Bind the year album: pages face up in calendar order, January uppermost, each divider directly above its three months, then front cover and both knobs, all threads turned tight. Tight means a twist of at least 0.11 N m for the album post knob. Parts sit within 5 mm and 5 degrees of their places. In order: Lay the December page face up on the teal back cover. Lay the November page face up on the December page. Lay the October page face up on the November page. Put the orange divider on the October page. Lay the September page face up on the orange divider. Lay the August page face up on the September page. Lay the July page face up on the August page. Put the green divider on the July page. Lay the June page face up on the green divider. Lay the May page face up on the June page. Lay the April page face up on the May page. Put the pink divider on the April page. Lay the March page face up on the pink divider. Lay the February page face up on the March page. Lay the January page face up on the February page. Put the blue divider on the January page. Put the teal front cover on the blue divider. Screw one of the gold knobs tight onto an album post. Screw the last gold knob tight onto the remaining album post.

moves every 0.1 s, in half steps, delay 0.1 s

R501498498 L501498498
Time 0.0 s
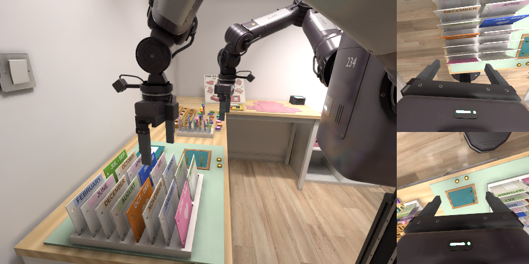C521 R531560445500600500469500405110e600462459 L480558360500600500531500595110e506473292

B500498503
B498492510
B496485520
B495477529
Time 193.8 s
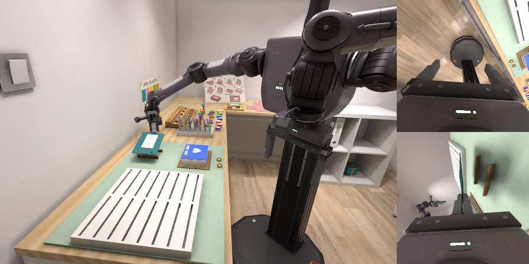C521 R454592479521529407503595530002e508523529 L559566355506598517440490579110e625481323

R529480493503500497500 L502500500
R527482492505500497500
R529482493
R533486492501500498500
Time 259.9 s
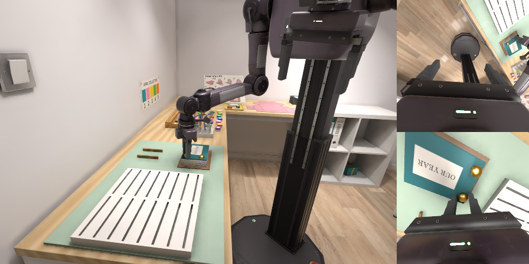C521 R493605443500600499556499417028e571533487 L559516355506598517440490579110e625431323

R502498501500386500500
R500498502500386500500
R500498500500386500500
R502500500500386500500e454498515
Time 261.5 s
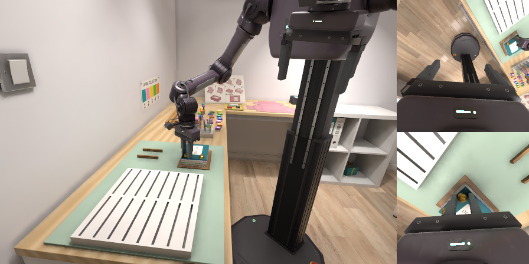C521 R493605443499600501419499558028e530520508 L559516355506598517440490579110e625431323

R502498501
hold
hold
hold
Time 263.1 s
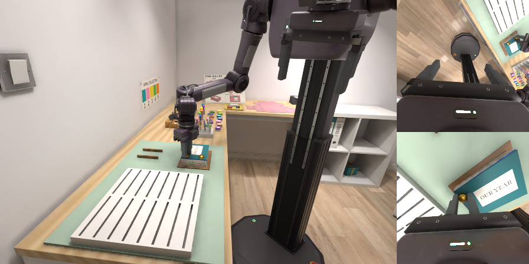C521 R493605443500600500577500564022e556532494 L559516355506598517440490579110e625431323

R502498500500616498500
R502498500500614498500
R502498500500614500500
R502498500500616500500
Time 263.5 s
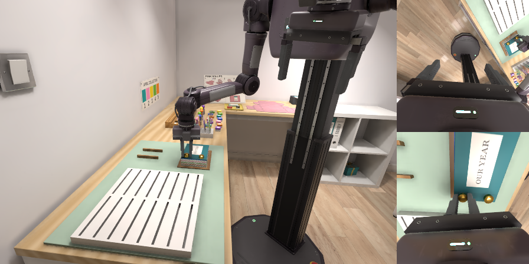C521 R493605443501600499598499481022e566533489 L559516355506598517440490579110e625431323

R502498500500616500500
R502498500500616500500
R502498500500614500500
R502498500500614500500
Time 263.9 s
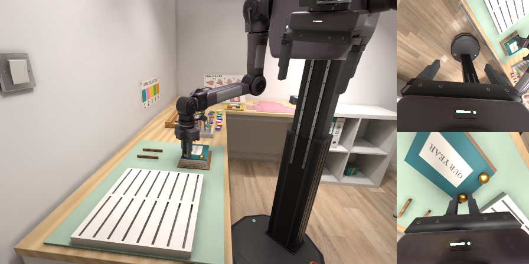C521 R493605443500600499547499412022e571533487 L559516355506598517440490579110e625431323

R502498500498616500500
R502498500498616500500
R502498500500614500500
R500496500500614500500
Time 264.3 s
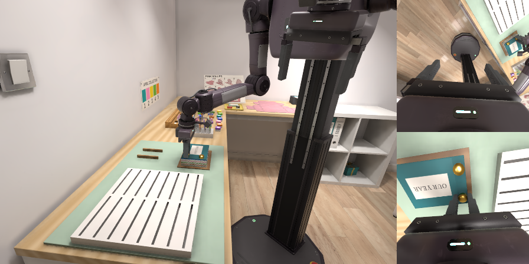C521 R493605443499600499462499408022e573533484 L559516355506598517440490579110e625431323

R500496500498616500500
R500496500500616500500
R500496500500606500500
R502496500500566500500
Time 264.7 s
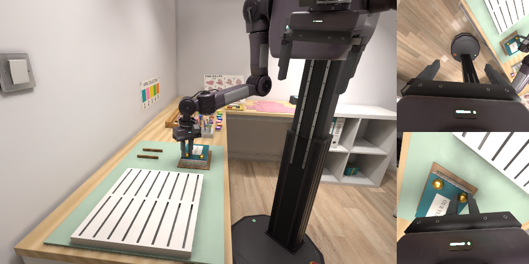C521 R493605443500600500404500471022e573533478 L559516355506598517440490579110e625431323

R500496500500522500500
hold
hold
hold
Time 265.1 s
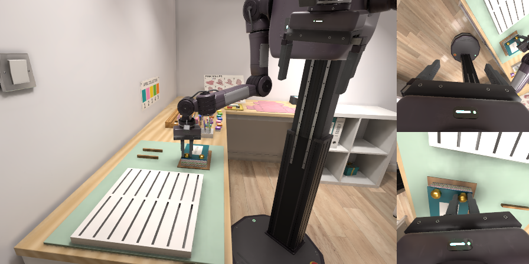C521 R493605443500600500401500489022e572533477 L559516355506598517440490579110e625431323

hold
hold
R500496502
hold
hold
R502496501500500500510
R502496501500500500506
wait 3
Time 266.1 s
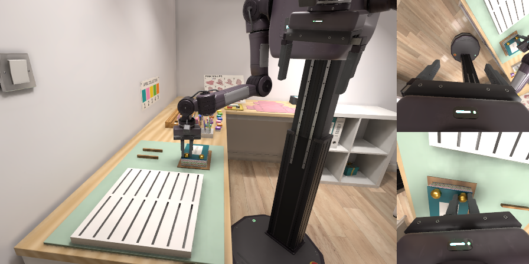C521 R493605443499600500401499489025e572533477 L559516355506598517440490579110e625431323

hold
hold
R500500502500470500500
R500500502500422500500
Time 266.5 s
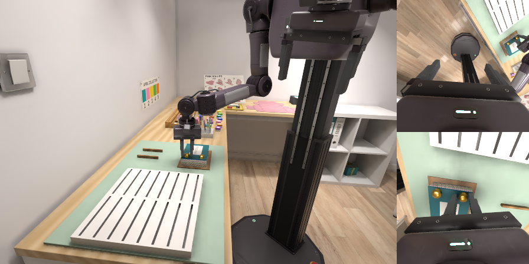C521 R493604443500600500401500486028e572533478 L559516355506598517440490579110e625431323

R500498502500394500500
R500498502500386500500
R503500503500386500500
R502500501498386500500
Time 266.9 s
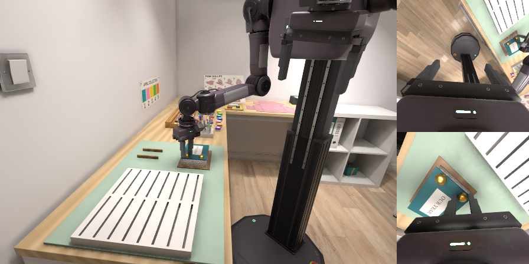C521 R493604443500600500441500420028e573533484 L559516355506598517440490579110e625431323

R500498502498386500500
R500498502500386500500
R500498502500386500500
R502500500500386500500
